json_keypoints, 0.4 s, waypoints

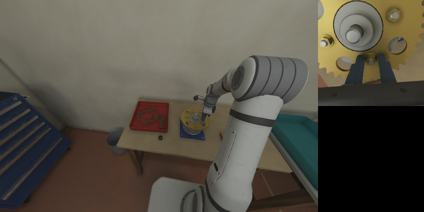R 551 -55 143, 0 0 -100, 97 -24 0, 24. Base. Head 10 42. Camera 6 165 703, 73 13 -67, 18 -98 0
{"arm": {"points": [551.0, -54.6, 263.1, 529.9, -49.6, 143.1, 572.7, -60.0, 143.2]}, "base": [0.0, 0.0, 0.000], "head": [0.176, 0.734]}

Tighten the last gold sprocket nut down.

{"arm": {"points": [551.0, -54.5, 262.7, 535.1, -69.4, 142.7, 567.7, -39.7, 142.7]}, "head": [0.174, 0.732]}
